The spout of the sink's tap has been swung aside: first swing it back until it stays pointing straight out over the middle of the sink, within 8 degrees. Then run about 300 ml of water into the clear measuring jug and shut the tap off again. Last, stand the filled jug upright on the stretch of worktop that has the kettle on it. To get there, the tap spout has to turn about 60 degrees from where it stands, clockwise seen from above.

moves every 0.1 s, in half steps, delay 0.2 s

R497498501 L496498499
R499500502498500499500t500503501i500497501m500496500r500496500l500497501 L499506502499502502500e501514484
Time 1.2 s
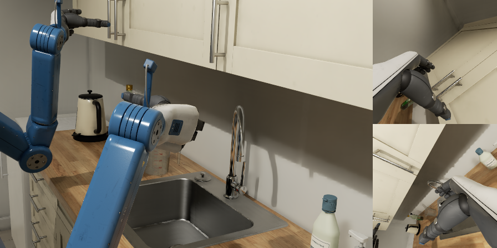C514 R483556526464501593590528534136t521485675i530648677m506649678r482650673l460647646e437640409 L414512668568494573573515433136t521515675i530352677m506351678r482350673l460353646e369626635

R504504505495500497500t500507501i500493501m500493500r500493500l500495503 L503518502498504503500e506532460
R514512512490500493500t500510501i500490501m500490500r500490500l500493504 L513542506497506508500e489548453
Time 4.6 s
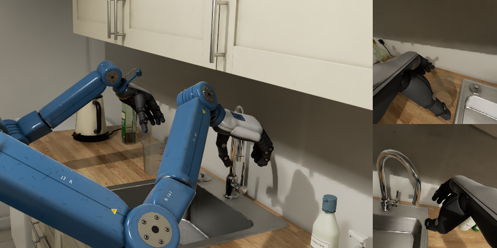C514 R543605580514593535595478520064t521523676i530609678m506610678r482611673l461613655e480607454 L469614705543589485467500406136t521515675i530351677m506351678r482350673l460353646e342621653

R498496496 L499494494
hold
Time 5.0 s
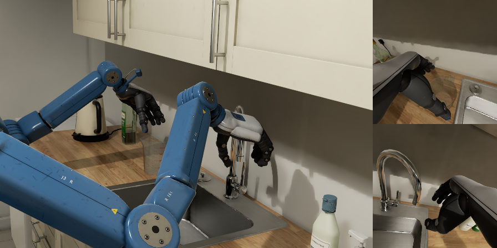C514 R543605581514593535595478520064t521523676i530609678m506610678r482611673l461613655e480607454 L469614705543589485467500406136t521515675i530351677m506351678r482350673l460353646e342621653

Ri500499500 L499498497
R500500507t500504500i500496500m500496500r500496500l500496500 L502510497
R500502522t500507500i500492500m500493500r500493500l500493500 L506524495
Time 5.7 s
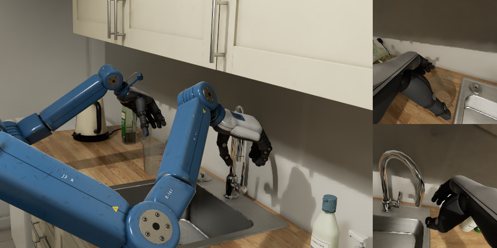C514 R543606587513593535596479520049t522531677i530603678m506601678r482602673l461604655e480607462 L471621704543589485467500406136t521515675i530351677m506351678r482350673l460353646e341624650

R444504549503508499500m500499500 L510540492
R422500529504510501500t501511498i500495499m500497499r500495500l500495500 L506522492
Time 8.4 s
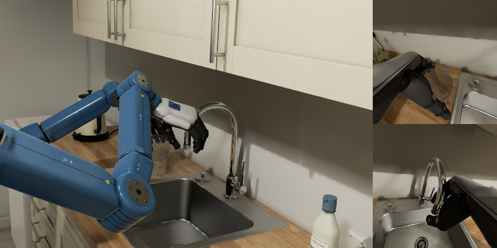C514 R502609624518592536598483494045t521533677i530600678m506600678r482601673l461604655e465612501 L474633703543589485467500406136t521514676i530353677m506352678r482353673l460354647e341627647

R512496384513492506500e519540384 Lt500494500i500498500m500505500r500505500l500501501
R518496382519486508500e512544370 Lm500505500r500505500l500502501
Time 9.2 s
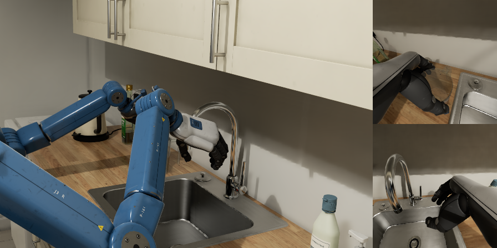C514 R517611599504583556599491507054t521529677i530605678m506605678r482605673l461608655e468623467 L474633703543589485467500406121t522501677i530353678m506365678r482365673l460362651e341627647

R593518555512496501500 Lt499500500m500501500r500505500l500505502
R592520554513496502500 L499496494t499491501i500502501m500502500r500496500l500497499
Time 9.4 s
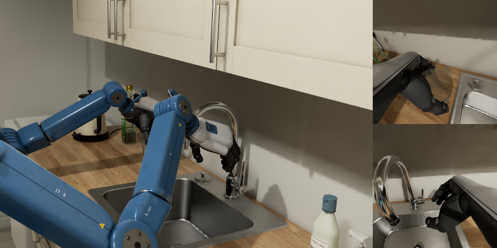C514 R524613604501582558599493509054t521529677i530605678m506605678r482605673l461608655e469621469 L474633703543589485467500406119t522501677i530355678m506367678r482368673l460363651e341627647

R590520552513498502500 Lt500481501i500507502m500504500
R585520549512500501500 Lt501474501i500510503m500507500
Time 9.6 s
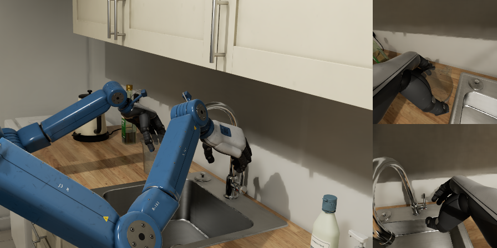C514 R537616612497579561599494512054t521529677i530605678m506605678r482605673l461608655e471617475 L474633703543589485467500406119t522502676i530355678m506368678r482371672l461368653e341627648

R564512537508500498500e505472545 Lt501477501m500508500
R540506523507502497500e504480529 Li499511503m500509500r500501500l500501500
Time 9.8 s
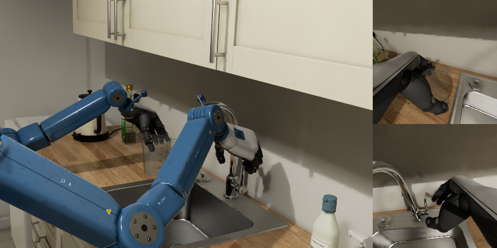C514 R546618618495577564599495514054t521529677i530605678m506605678r482605673l461608655e472614481 L474633703543589485467500406115t522498677i530356679m506367678r482366673l461364652e341627647

R519500508
Li499509502
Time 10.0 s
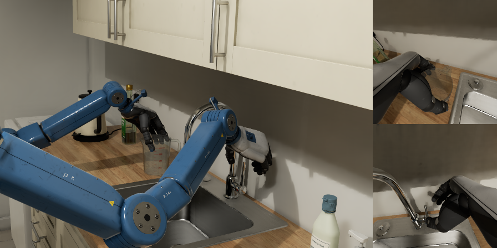C514 R552620622493576565599496515054t521529677i530605678m506605678r482605673l461608655e473611483 L474633703543589485467500406114t522498677i530357679m506368678r482366673l461364652e341627648

hold
hold
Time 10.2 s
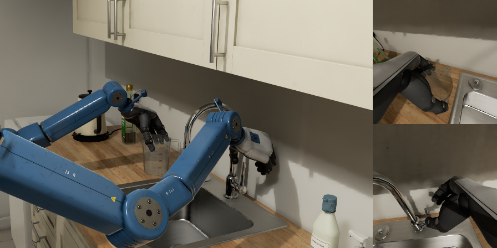C514 R554620623494575566599495514054t521529677i530605678m506605678r482605673l461608655e473611484 L474633703543589485467500406114t522498677i530358679m506368678r482366673l461365652e341627647

hold
hold
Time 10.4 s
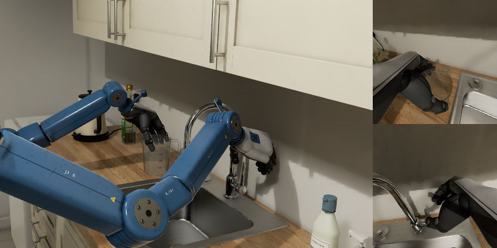C514 R554620622495575566599495514054t521529677i530605678m506605678r482605673l461608655e472611483 L474633703543589485467500406113t522497677i529359679m506367678r482367673l461365652e341627648

R497496498
L499496497
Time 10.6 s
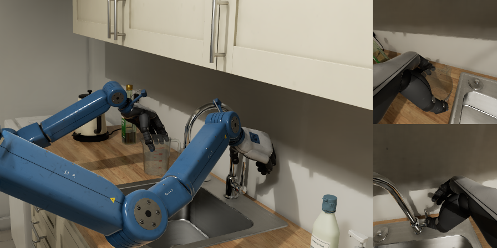C514 R554620623495575566599494513054t521529677i530605678m506605678r482605673l461608655e472612484 L474633703543589485467500406113t522497677i529359679m506367678r482367673l461365652e341627648

hold
hold
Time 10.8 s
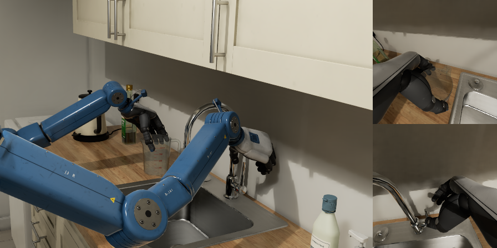C514 R553620623495575566599494513054t521529677i530605678m506605678r482605673l461608655e472612484 L474633703543589485467500406113t522497677i529359679m506367678r482367673l461365652e341627648

R500500500t500506500i500496500m500496500r500496500l500496500 L502484494
R499506504t500507500i500495500m500495500r500495500l500495500 L504470488
R498514513t500507500i500495500m500495500r500495500l500495500 L509450472
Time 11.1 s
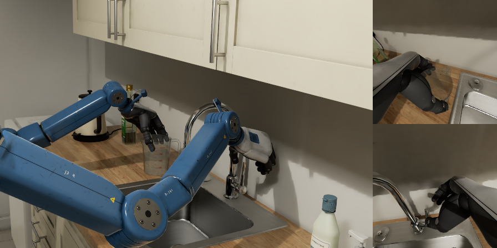C514 R553620623495575566599494513054t521529677i530605678m506605678r482605673l461608655e472612484 L474633703543589485467500406113t522497677i529359679m506367678r482367673l461365652e341627648

R498522518t500505500i500495500m500495500r500495500l500495500 L515442454502502501500
R497526522t500504500i500495500m500495500r500495500l500495500 L523458428502504501500
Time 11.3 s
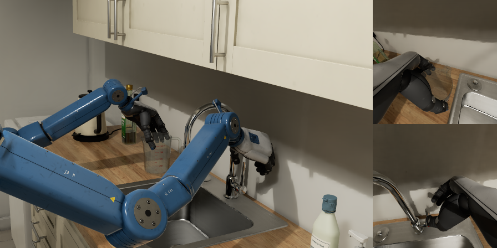C514 R553621624495575566599494513045t521534677i530601678m506601678r482601673l460604655e472612484 L475630702543589485467500405113t522497677i529358679m506367678r482367673l461365652e342627648

R497528522503500499500t500504500i500495500m500495500r500495500l501495500 L528484410502506501500t499478500m500510500
R497528522t500504500i500495500m500495500r500495500l501495500 L532500401500506500500
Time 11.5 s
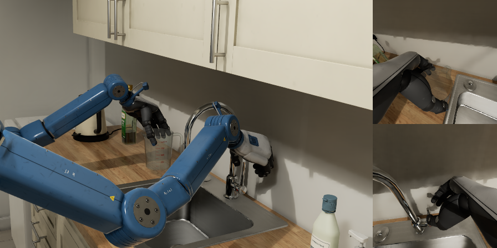C514 R553624627495575566599495514038t521537677i530597678m506597678r482597673l460600655e471612487 L477624695543589485467500406113t522497677i529358679m506367678r482367673l461365652e346626647

R498526520t500505500i500495500m500495500r500495500l500495500 L532502401500506500500e531514473
R496518517t500505500i500495500m500495500r500495500l500495500 L530502400500506500500e531512473
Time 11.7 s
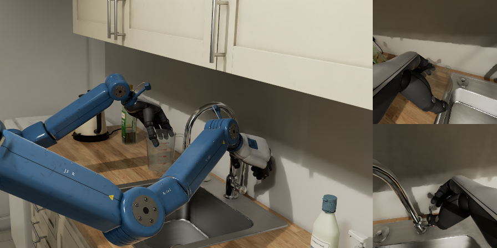C514 R553628630495574567599495514032t521540677i530594678m506594678r482594673l461597655e470612489 L481624685543589485465501406113t521497677i529358679m505367678r482367673l461365652e348628644

R497510508t500505500i500495500m500495500r500495500l500495500 L530502399500506500500e534512472
Rt500505500i500495500m500495500r500495500l500495500 L530502399497506501500
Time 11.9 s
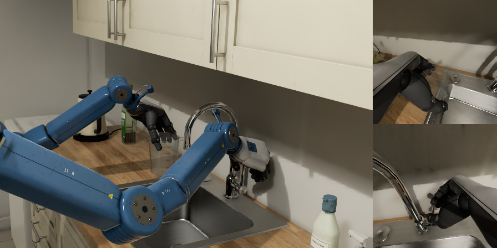C514 R553630632494574567599495514026t522543677i530591678m506591678r482591673l461594655e469612491 L484625675543589484463501407113t521497677i529358679m505367678r482367673l461365652e350630641

Rt500505500i500495500m500495500r500495500l500495500 L532502401497508501500
Rt500505500i500495500m500495500r500495500l500495500 L531504402
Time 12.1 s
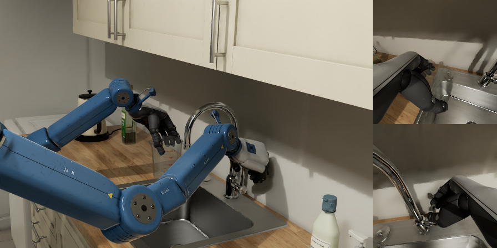C514 R553631633495574567599495514021t522545677i530588678m506588678r482589673l461591655e469612492 L487625667542589484462501407113t521497677i529358679m505367678r482367673l461365652e352631640

Rt500505500i500494500m500495500r500495500l500495500 L531508402500506500500
Rt500505500i500494500m500495500r500495500l500495500 L531510402500506500500
